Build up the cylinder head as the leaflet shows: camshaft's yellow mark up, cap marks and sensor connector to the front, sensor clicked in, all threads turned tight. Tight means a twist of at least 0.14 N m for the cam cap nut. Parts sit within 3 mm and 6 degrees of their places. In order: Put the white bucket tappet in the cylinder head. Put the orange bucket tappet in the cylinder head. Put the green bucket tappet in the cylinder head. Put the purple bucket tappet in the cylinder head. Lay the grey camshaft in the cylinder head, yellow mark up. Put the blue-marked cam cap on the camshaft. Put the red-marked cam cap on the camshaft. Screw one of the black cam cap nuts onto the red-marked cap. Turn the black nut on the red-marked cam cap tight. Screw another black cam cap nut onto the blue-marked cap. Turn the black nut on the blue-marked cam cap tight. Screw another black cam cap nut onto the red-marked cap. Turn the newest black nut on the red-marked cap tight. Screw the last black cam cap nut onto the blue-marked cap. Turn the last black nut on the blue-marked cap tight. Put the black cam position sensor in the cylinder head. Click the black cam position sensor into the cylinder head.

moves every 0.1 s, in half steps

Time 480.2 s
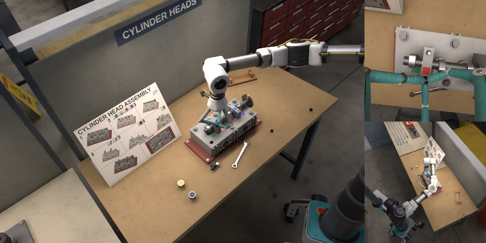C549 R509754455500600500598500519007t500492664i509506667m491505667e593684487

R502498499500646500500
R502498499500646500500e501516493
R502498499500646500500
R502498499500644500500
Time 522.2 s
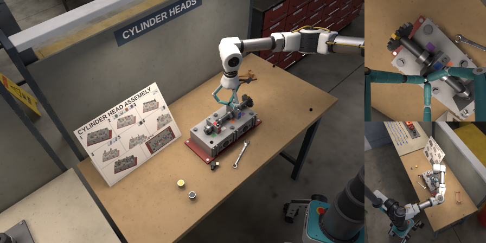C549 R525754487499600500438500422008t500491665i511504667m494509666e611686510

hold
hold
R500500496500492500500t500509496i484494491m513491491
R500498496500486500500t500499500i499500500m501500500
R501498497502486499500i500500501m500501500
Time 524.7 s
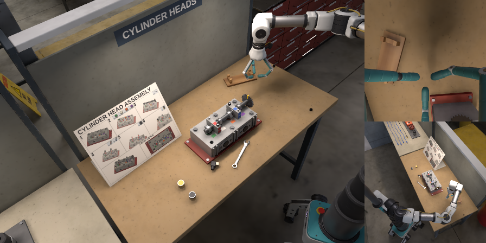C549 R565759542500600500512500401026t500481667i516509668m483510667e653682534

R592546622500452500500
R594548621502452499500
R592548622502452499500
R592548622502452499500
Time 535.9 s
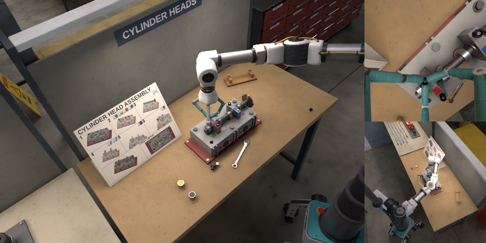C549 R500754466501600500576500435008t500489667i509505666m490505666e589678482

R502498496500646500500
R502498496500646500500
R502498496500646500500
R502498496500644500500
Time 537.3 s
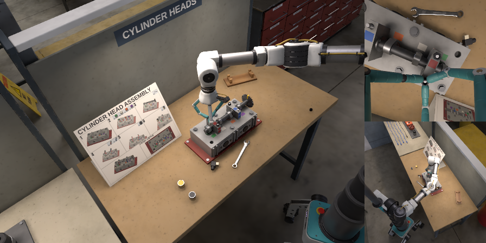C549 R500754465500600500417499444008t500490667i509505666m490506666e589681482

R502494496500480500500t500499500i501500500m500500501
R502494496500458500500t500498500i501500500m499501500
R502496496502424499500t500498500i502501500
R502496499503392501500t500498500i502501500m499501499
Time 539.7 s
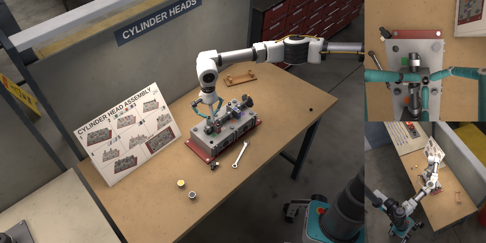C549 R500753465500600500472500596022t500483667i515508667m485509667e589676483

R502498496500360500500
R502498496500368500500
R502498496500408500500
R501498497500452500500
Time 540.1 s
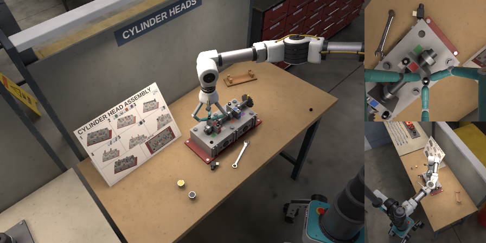C549 R501754465500600500414500550022t500483667i515508667m485509667e589676483

R501496497
hold
hold
Rt500502500i498499500m502499500
R503498498500502500500t500505500i496498500m504498500
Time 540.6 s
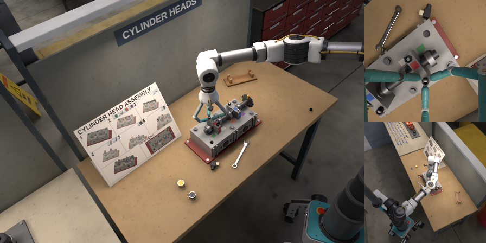C549 R500754465500600500410500544021t500483667i514508667m485508667e589676483

R502498496500504500500
R502498496500508500500t500505500i496498500m504498500
R501498497500518500500t500505500i496498500m504498500
R501498497500534500500t500505500i500500501m500500501
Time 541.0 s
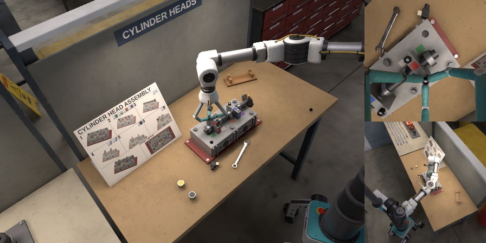C549 R500754465500600500412500548010t500490668i510506667m489506668e589676483

R502498496500570500500t500501499i498499499m502498499
R502498499500606500500t500504496i494497496m506496496
R502498499502628499500t500507494i490494493m511493493
R502498496502638499500t500508495i490494494
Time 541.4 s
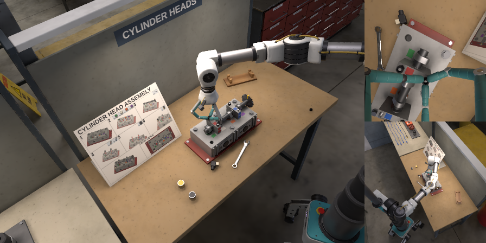C549 R500754465500600500450500586009t500490666i510505667m490506667e588676483

R502496496501640502500i490495494
R502496496501640502500t500507496
R503496498501640502500m509495494
R503496498500640500500
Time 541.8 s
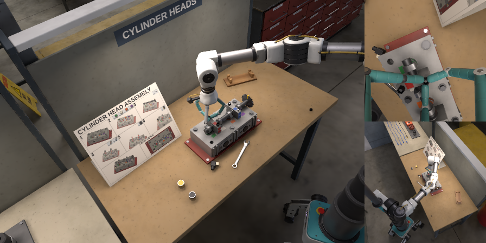C549 R500754465500600500531500595008t500491666i510506667m490506667e588676483

R503496498500642500500
R505496497500642500500
R505496497500640500500e500510496
R505496497500640500500
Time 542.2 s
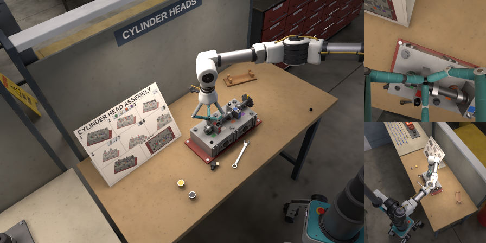C549 R500754465501600500592499539008t500491666i510505667m490505667e588677482

R505496497500640500500
R504496495503640501500
R504496495503640501500
R504496495501640502500
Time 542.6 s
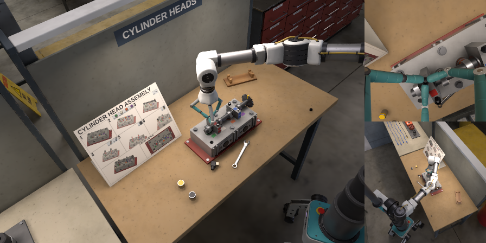C549 R500754466501600500590499457008t500490666i510505667m490505666e588678482

R504496495500642500500
R504496495500642500500
R504496495500640500500
R503496494501640502500
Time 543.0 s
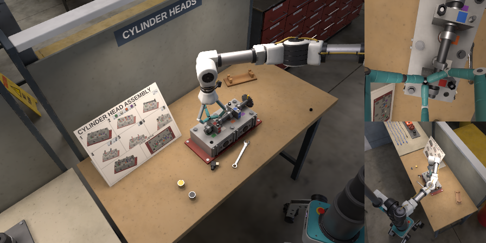C549 R500754466501600500527499404008t500490666i509505667m490505666e589679482

R503496494501640502500
R503496494500640500500
R502496495500640500500e497508490
R502496495500634500500
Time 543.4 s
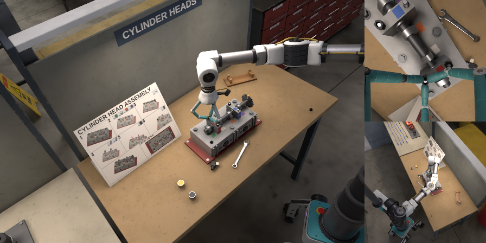C549 R500754466500600499446499416008t500490666i509505666m490505666e589680482

R502496495500594500500
R502496496500548500500m510496495
hold
hold
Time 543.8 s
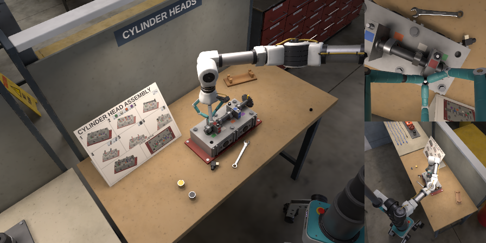C549 R500754466500600499417499445008t500490666i509505667m490505667e589681482

hold
Rt500505497i493496496m508497496
R502496495502494499500t500502499i497499499m503499499
R502496495502480499500t500499500i501500500m499500500
R502496496502458499500t500499500i501501500m499501500
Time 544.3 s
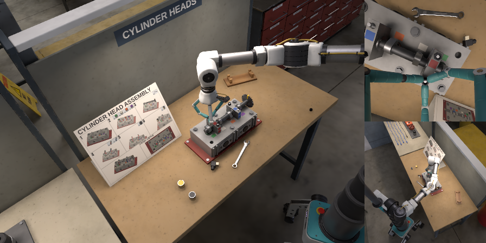C549 R500754465500600500419500441010t500489667i509506667m489505667e589681482

R502496496500424500500t500498500i502501500m499501500
R501496497500392500500t500498500i502501500m499501500
R501498497500372500500t500496500i504502500m497502500
R501498497500362500500t500495500m497503500
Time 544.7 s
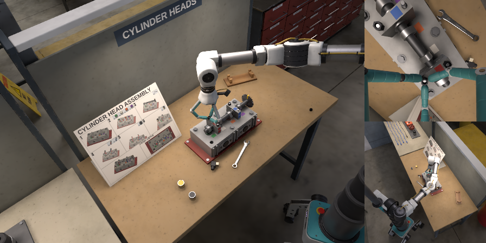C549 R500754465500600500463500407016t500486667i512507667m487507667e589680482

R503498498500360500500t500496500m498502500
R503498498500360500500t500499500
R503498498500360500500
R502498499500360500500
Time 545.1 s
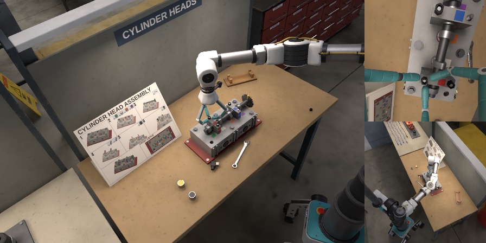C549 R501754465501600500545500411022t500482667i514508667m485509667e588678482

R501496497500360500500
R501496497500362500500i501500501
R501496497498362501500
R502498496498360501500
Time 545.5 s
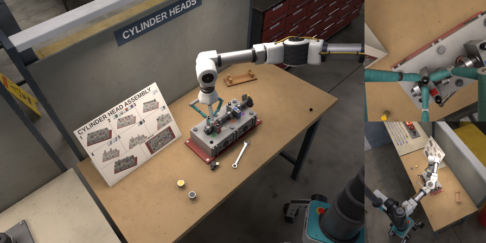C549 R500754465501600500596499474022t500483667i515508668m485509667e588677482

R503498498500360500500
R503498498501360502500
R502498496500360500500
R502498496500360500500e498504497
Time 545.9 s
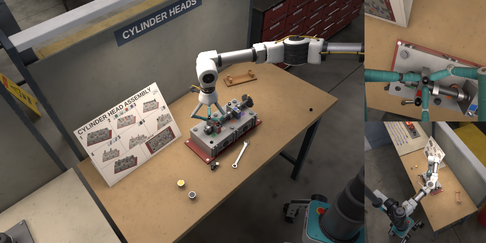C549 R500754465500600500584499555022t500483667i515508668m485509667e588677482

R501496497500360500500
R503498498500360500500
R503496498500360500500
R503498498500362500500
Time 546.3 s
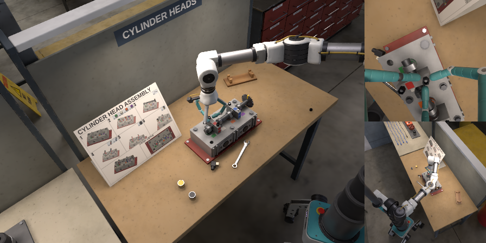C549 R500754465500600501514499599022t500483667i515508668m485509667e588677483

R501498497500362500500
R501498497500360500500
R501496497500360500500
R502496496500368500500
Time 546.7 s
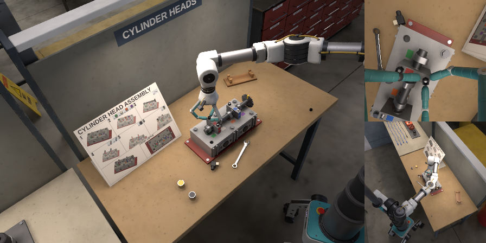C549 R500754465500600500436499577022t500483667i515508668m485509667e589676483

R503496498500408500500
R502496496500452500500
hold
hold
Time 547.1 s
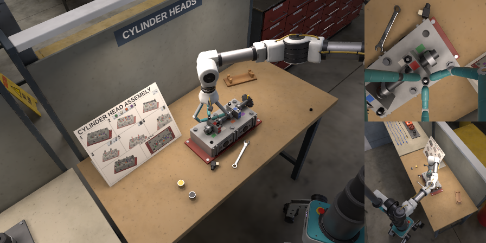C549 R500754465499600500411499545022t500483667i515508668m485509667e589676484

hold
Rt500502501i497499500m502499500
R502498499500502500500t500504501i495498500m504498500
R501498497500504500500t500505500i495498500m504498500
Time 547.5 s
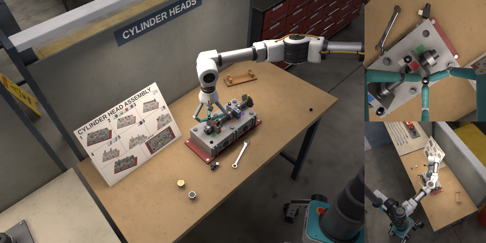C549 R500754465500600500411500545015t500486668i511507668m487507667e589676483

R502498496500506500500t500505500i495497500m504498500
R502498496500518500500t500505500i496497500m504497500
R503498498500534500500t500502500i500499500m500499500
R503498498500570500500t500503497i496498496m504498497
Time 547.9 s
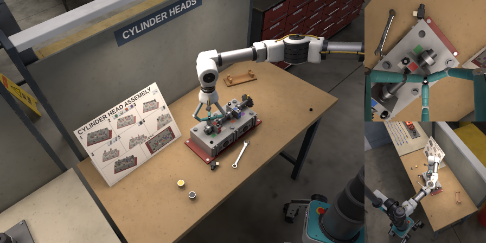C549 R500754465500600500418500557010t500489668i510505668m489507668e588676483

R502500496500604500500t500506495i491496494m508495495
R502498496500628500500t500508494i488494492m510493493
R502496496500638500500i489494493m510494494
R503496498500640500500t500507496
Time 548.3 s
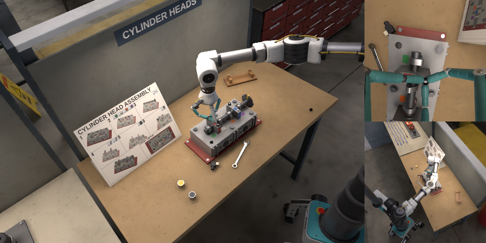C549 R500754465500600500479500598008t500491666i509506667m490506667e588676483

R503496498502640499500t500506497i489493494
R503496498502640499500e498510488
R502496496501640502500
R504496495501640502500
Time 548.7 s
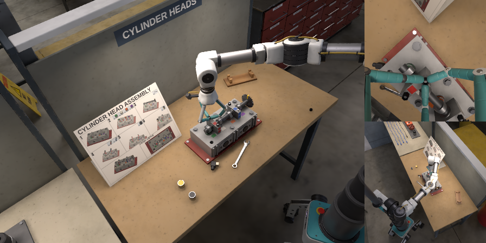C549 R500754466500600500559500580008t500490666i509506667m490505667e588677482

R504496495501640502500
R504496495500640500500
R504496495500640500500
R504496495500640500500
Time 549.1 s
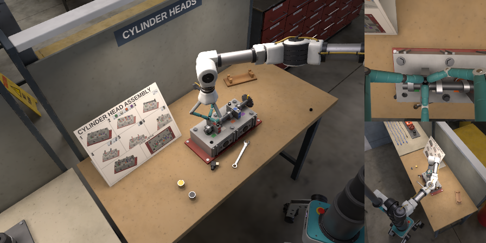C549 R500754466501600500600499509008t500490667i509505667m490505667e588678482

R504496495500640500500t500507496m510497495
R502496496501640502500
R502496495503640501500
R502496495502640499500
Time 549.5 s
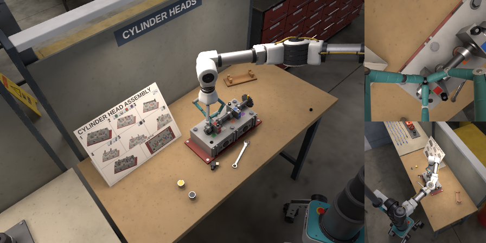C549 R500754466500600500573500431008t500490667i509505667m490505667e589679482

R502496495500640500500
R502496495500640500500
R502496496501640502500
R502496495501640502500
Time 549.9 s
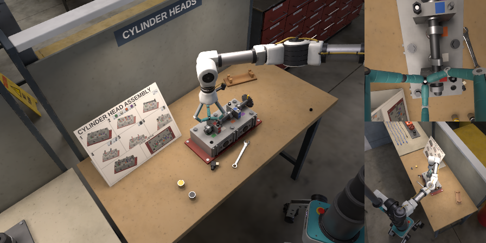C549 R500754466500600499497499400008t500490667i509505667m490505667e589679482

R502498496500640500500
R502496496500640500500
R502496496500634500500
R502496496502594499500e497508490
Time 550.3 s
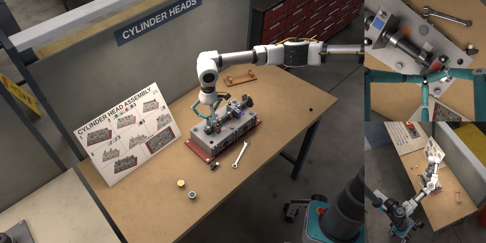C549 R500754465500600499425499434008t500490667i509505667m490505667e589680482

hold
R502496496500516500500
hold
hold
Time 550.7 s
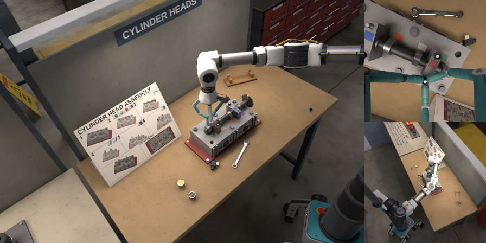C549 R500754465500600499417499444008t500490666i509505667m490506667e589681482

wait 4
Ri489495493m511497494
hold
hold
R502494496502498499500t500503498i494497496m506498497
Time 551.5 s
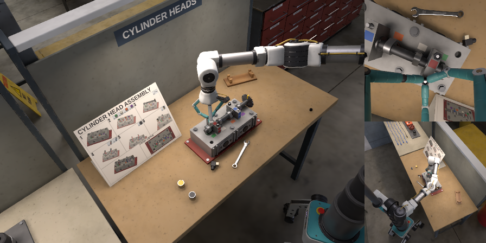C549 R500754465500600499417499444008t500490666i509505667m490506667e589681482

R502494496502494499500t500499500i500499500m501500500
R502494496500480500500i501500500m499500500
R502496496500460500500t500499500i502501500m499501500
R501496497500424500500t500498500i502501500m498501500
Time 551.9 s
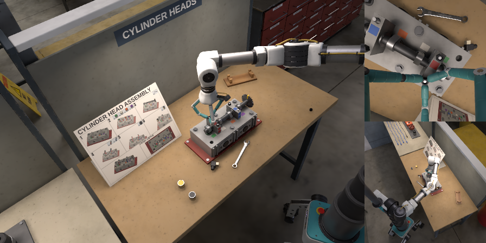C549 R501754465500600499427500432012t500488667i510506668m488506668e589681482

R501498497500392500500t500497500i502502500
R501498497501370502500t500495500i504503500m497502500
R502498499501364502500i504502500
R502496499500362500500
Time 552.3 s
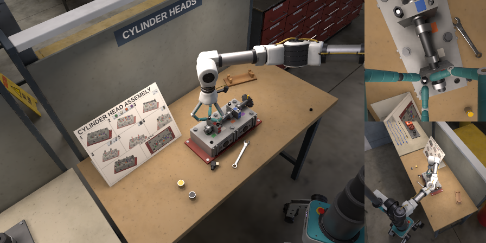C549 R500754465500600500494500400022t500483667i515509668m485508668e589680482

R503496498500360500500
R502498496500360500500
R503500498500360500500
R502498499500360500500
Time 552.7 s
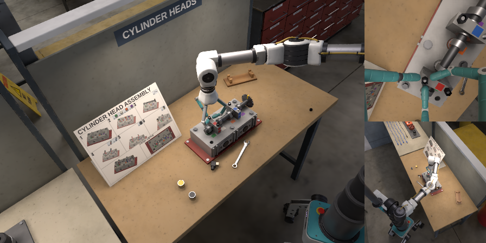C549 R500754465501600499571499429022t500483667i515509668m485508668e588679482

R501496497500360500500
R501496497501360502500
R502496496501360502500
R502498496500360500500
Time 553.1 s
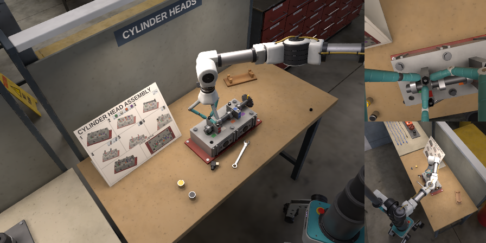C549 R500754465500600500600500506022t500483667i515509668m485508668e588677482

R502498496500360500500
R502498496500360500500
R502498496500360500500
R502496499500362500500
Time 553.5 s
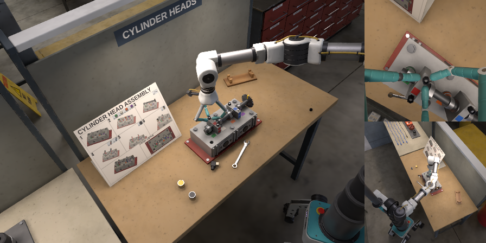C549 R500754465500600501562499579022t500483667i515509668m485508668e588677482

R502498499500362500500
R502498499500360500500
R502496496500360500500
R502496496500360500500
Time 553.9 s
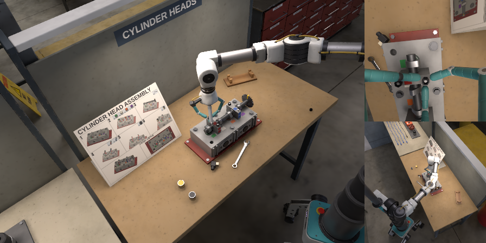C549 R500754465500600501482499598022t500483667i515509668m485508668e588676483

R502496496500360500500
R501498497500360500500e500506496
R501496497500368500500
R502498496500408500500
